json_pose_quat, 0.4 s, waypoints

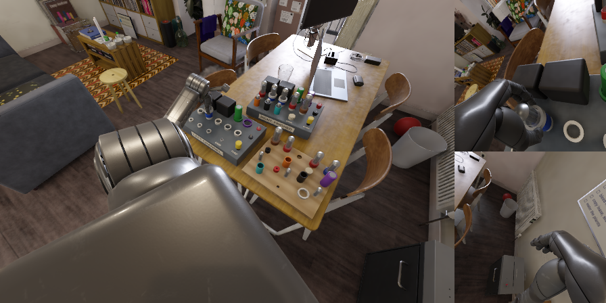R 553 -228 1336, 0 0 -100, 100 0 0, 96, tips 15 -12 123, 21 106 124, 4 106 125, -13 107 122, -28 104 102. L 312 680 867, 2 0 -100, -50 -86 -1, 38, tips 16 -21 124, 24 -73 125, 6 -73 125, -11 -42 56, -22 -42 51. Base. Head 58 54. Camera 31 63 1452, 31 49 -81, 85 -53 0
{"right": {"position": [0.553, -0.228, 1.336], "rotation": [0.001, 0.707, 0.707, -0.001], "gripper": 0.096, "thumb": [0.015, -0.012, 0.123], "index": [0.021, 0.106, 0.124], "middle": [0.004, 0.106, 0.125], "ring": [-0.013, 0.107, 0.122], "little": [-0.028, 0.104, 0.102]}, "left": {"position": [0.312, 0.680, 0.867], "rotation": [0.001, -0.965, 0.261, -0.011], "gripper": 0.038, "thumb": [0.016, -0.021, 0.124], "index": [0.024, -0.073, 0.125], "middle": [0.006, -0.073, 0.125], "ring": [-0.011, -0.042, 0.056], "little": [-0.022, -0.042, 0.051]}, "base": [0.000, 0.000, 0.000], "head": [1.008, 0.950]}

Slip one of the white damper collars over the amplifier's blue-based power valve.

{"right": {"rotation": [0.000, 0.707, 0.707, -0.001]}, "left": {"position": [0.312, 0.680, 0.853], "gripper": 0.023, "thumb": [0.017, -0.037, 0.121], "index": [0.023, -0.065, 0.124], "middle": [0.006, -0.067, 0.123]}}
